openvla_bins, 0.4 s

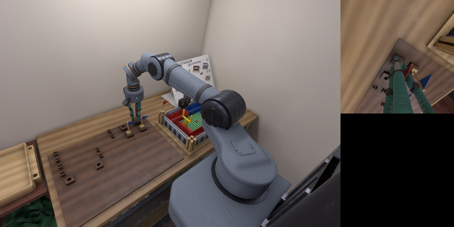R -205 22 1009, -7 78 62, 92 -19 34, 25. Base. Camera 719, 6 -77 -63

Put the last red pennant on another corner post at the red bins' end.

139 91 93 128 128 128 34 128 128 128
